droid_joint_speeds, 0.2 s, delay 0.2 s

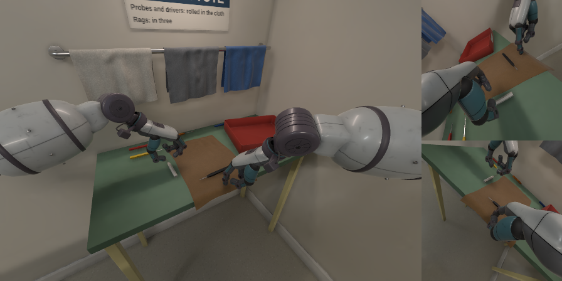R joints 116 75 -80 137 72 -70 38, 558 -239 27, -15 -7 -99, 88 43 -17, 0, tips 44 95 117, 40 135 149, 7 50 80. L joints 118 37 -78 98 95 -62 -18, 756 -11 54, 1 0 -100, -23 97 -1, 12, tips 24 -35 133, 26 -81 135, 8 -54 93. Torso joints 269. Base. Head -17 33. Camera 266 -26 438, 80 -25 -54, -29 -96 0

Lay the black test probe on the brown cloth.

[0.07, -0.01, 0.08, -0.02, 0.13, -0.08, -0.04, 1.00, 0.000, 0.000, 0.000, 0.000, 0.005, 0.000, 0.000, 0.000, 0.000, -0.03, 0.00, 0.00, -0.02, -0.02, 0.02, -0.03, 0.92, 0.000, 0.000, 0.000, 0.000, 0.000, 0.000, 0.000, 0.000, 0.000, 0.000, 0.000, 0.000, 0.00, 0.00, 0.00]
